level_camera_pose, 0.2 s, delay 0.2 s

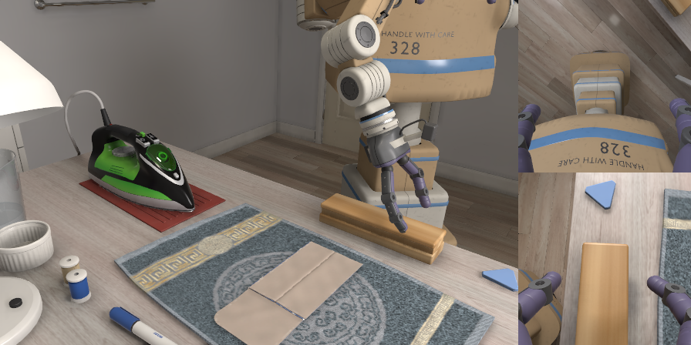R 266 362 640, 38 87 -32, -64 0 -77, 87, tips 0 -52 146, 0 51 147. L 396 30 925, 0 100 0, -100 0 -9, 126, tips 0 75 146, 0 -74 147. Camera 1184, 0 41 91, 100 0 0
R567591410538587468436500423087t500500500i500500500 L599508481500600500400500491126t500500500i500500500

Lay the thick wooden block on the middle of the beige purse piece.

R559592416538587468436500423075t500508500i500492500
